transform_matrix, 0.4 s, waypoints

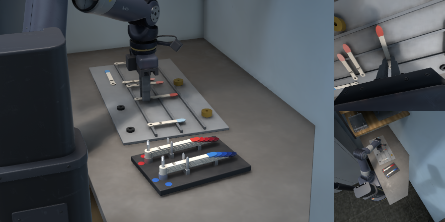R 337 -325 808, 0 0 -100, -100 3 0, 11. Base. Camera -954 25 1402, 86 -27 -43, -31 -95 -1
matrix: -0.030 -1.000 -0.001 0.337 -1.000 0.030 0.000 -0.325 0.000 0.001 -1.000 0.808; gripper: 0.011
base: 0.000 0.000 0.000

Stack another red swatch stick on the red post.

matrix: -0.030 -1.000 0.000 0.335 -1.000 0.030 -0.002 -0.324 0.002 -0.001 -1.000 0.820; gripper: 0.000
